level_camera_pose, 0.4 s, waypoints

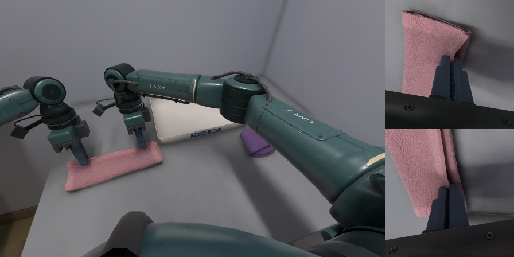R -159 410 346, 10 97 -23, -36 25 90, 3. L -317 411 286, 10 97 -23, -35 25 90, 3. Base. Head -17 45. Camera 1262, 0 70 71, 100 0 0
R460602336510597477464525590003 L421603322510597477465525590003 B500500500 E500500

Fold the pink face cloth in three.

R460602337509597479464523590041 L421602322508597479465522591041
